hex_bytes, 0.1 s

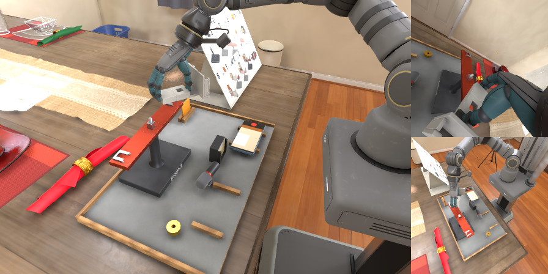R -71 309 538, 3 100 2, -87 3 -49, 64, tips 13 2 105, 17 78 105, 4 79 105. Base. Camera 515, 1 64 77, 100 -2 0

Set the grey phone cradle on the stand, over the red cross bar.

83E8747DE80E80C97063F800800800800800800800800800800800800
